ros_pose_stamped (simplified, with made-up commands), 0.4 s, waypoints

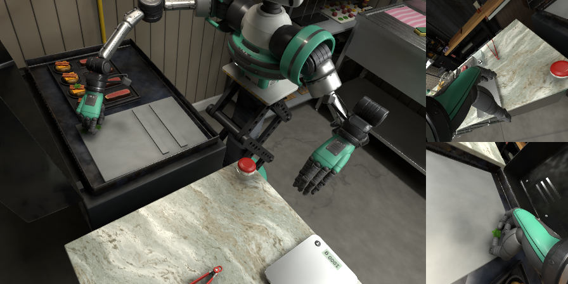R 646 -143 6, 0 0 -100, 75 66 0, 12, tips 17 27 106, 18 65 107, 7 44 74, -10 40 66, -21 39 59. L 322 495 194, 0 0 -100, -100 0 0, 96, tips 15 12 123, 21 -106 124, 4 -106 125, -13 -107 122, -28 -104 102. Base. Camera 943 668 848, -52 -46 -72, -76 64 14
right_pose: {position: {x: 0.6462, y: -0.1426, z: 0.0056}, orientation: {x: 0.414, y: 0.910, z: -0.001, w: 0.001}}
right_gripper: {position: 0.0120}
right_thumb: {thumb_x: 0.0174, thumb_y: 0.0272, thumb_z: 0.1064}
right_index: {index_x: 0.0178, index_y: 0.0647, index_z: 0.1074}
right_middle: {middle_x: 0.0066, middle_y: 0.0436, middle_z: 0.0742}
right_ring: {ring_x: -0.0095, ring_y: 0.0400, ring_z: 0.0660}
right_little: {little_x: -0.0211, little_y: 0.0389, little_z: 0.0592}
left_pose: {position: {x: 0.3216, y: 0.4953, z: 0.1936}, orientation: {x: 0.707, y: -0.707, z: 0.000, w: 0.000}}
left_gripper: {position: 0.0960}
left_thumb: {thumb_x: 0.0150, thumb_y: 0.0120, thumb_z: 0.1231}
left_index: {index_x: 0.0211, index_y: -0.1056, index_z: 0.1242}
left_middle: {middle_x: 0.0039, middle_y: -0.1062, middle_z: 0.1253}
left_ring: {ring_x: -0.0126, ring_y: -0.1069, ring_z: 0.1215}
left_little: {little_x: -0.0282, little_y: -0.1044, little_z: 0.1022}
base: {forward: 0.0000, left: 0.0000, turn_left: 0.000}

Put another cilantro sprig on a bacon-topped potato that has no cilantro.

right_pose: {position: {x: 0.6459, y: -0.1428, z: 0.0125}, orientation: {x: 0.414, y: 0.910, z: -0.002, w: 0.000}}
right_gripper: {position: 0.0106}
right_thumb: {thumb_x: 0.0174, thumb_y: 0.0282, thumb_z: 0.1054}
right_index: {index_x: 0.0178, index_y: 0.0632, index_z: 0.1076}
right_middle: {middle_x: 0.0066, middle_y: 0.0437, middle_z: 0.0694}
right_ring: {ring_x: -0.0095, ring_y: 0.0400, ring_z: 0.0618}
right_little: {little_x: -0.0211, little_y: 0.0388, little_z: 0.0570}
left_pose: {position: {x: 0.3218, y: 0.4952, z: 0.1936}, orientation: {x: 0.707, y: -0.707, z: 0.000, w: 0.000}}
base: {forward: 0.0001, left: 0.0004, turn_left: 0.000}
